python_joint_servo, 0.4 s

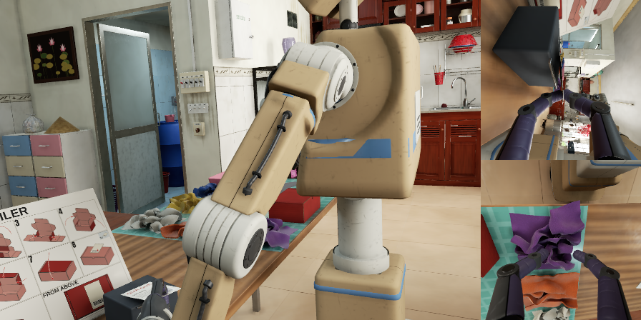R joints 100 50 -124 120 -55 -9 70, 336 -286 932, 10 13 -99, 8 99 14, 39, tips 0 -28 146, 0 27 147. L joints 21 47 -93 45 68 61 -88, 341 305 888, 47 -88 -8, 10 -3 99, 0, tips 0 9 145, 0 -3 144. Torso joints 590. Base. Camera -160 959 1287, 42 -89 -16, -91 -42 -7
right.servo_j([1.751, 0.868, -2.159, 2.098, -0.957, -0.165, 1.229])
right.gripper.move(0.039)
right.move_thumb(0.000, -0.028, 0.146)
right.move_index(0.000, 0.027, 0.147)
left.servo_j([0.360, 0.827, -1.618, 0.783, 1.191, 1.068, -1.530])
left.gripper.move(0.000)
left.move_thumb(0.000, 0.009, 0.145)
left.move_index(0.000, -0.003, 0.144)
torso.move(0.590)
base.move(0.000, 0.000, 0.000)

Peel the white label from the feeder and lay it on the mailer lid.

right.servo_j([1.748, 0.867, -2.160, 2.096, -0.955, -0.166, 1.226])
right.move_thumb(0.000, -0.029, 0.146)
right.move_index(0.000, 0.028, 0.147)
left.servo_j([0.567, 1.075, -1.980, 1.230, 1.170, 0.861, -1.711])
left.move_thumb(0.000, -0.002, 0.140)
left.move_index(0.000, 0.011, 0.137)
